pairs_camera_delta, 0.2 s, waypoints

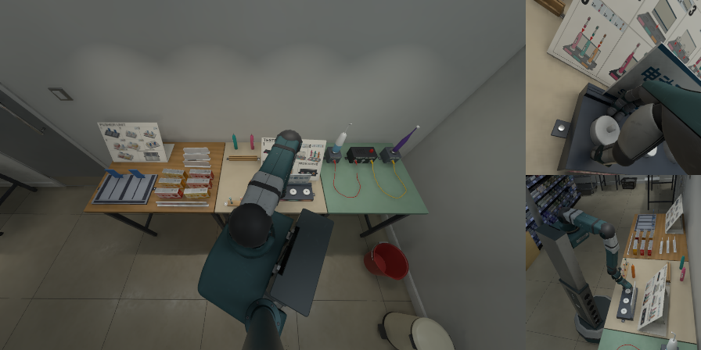R 114 111 1176, -1 54 84, 39 -77 50, 52, tips 16 13 125, 24 79 126, 7 79 126. Base. Head -64 57. Camera 1098, 0 -54 -84

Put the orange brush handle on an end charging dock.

position x=+0 y=+0 z=+0 rotation rx=+0.0 ry=+0.2 rz=+0.0 grip=+2 thumb thumb_x=-1 thumb_y=+0 thumb_z=+0 index index_x=+0 index_y=+2 index_z=+0 middle middle_x=+0 middle_y=+3 middle_z=+0 | base forward=+0 left=+0 turn_left=+0.0
